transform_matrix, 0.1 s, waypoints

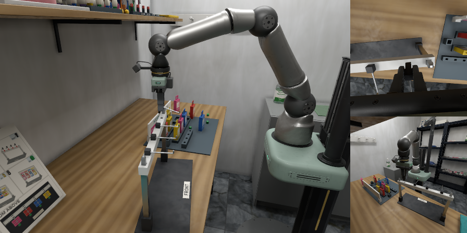R 566 227 279, -1 0 -100, 17 -99 0, 15. Base. Camera 306 994 573, 24 -89 -38, -96 -26 1
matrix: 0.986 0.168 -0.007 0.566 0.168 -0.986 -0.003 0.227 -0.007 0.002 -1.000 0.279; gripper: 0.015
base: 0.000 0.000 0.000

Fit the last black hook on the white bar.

matrix: 0.987 0.160 -0.002 0.565 0.160 -0.987 -0.002 0.228 -0.002 0.002 -1.000 0.259; gripper: 0.000
